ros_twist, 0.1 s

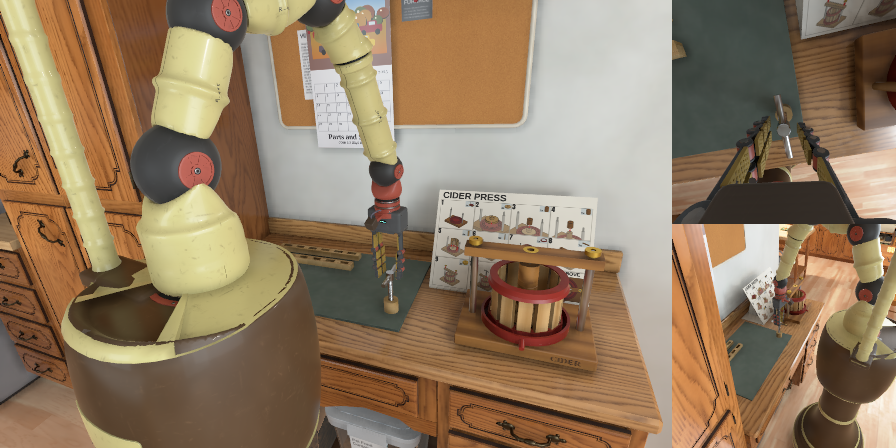R 527 -102 139, -1 0 -100, -2 -100 0, 42. Base. Camera -343 -541 699, 76 52 -39, 53 -84 -9

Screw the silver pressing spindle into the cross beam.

twist: {linear: {x: 0.001, y: 0.000, z: -0.041}, angular: {x: 0.00, y: 0.00, z: 0.00}}
gripper: {position: 0.042}
cmd_vel: {linear: {x: 0.000, y: 0.000}, angular: {z: 0.00}}
